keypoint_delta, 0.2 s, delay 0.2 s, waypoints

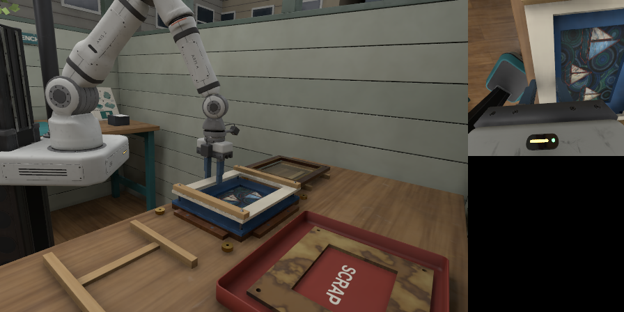R -50 289 806, 0 100 0, 78 0 -63, 38. Base. Camera 351, 1 26 97, 100 -5 0

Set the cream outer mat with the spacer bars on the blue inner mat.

R500523499505500497495500504 B500500500
